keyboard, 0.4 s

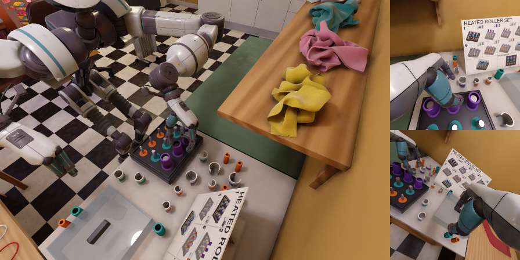R -397 479 255, 0 100 -1, 87 0 -50, 29, tips 21 24 153, 22 91 155, 9 55 92. L -77 582 399, -21 88 -43, -90 -1 43, 36, tips 22 -18 153, 22 -95 154, 9 -53 87. Base. Camera 722, -3 78 62, 100 3 0

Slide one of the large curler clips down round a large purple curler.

L> d28 f36 s62 i18 e11 l12 x1 thumb 0 -2 0 middle 0 -1 3
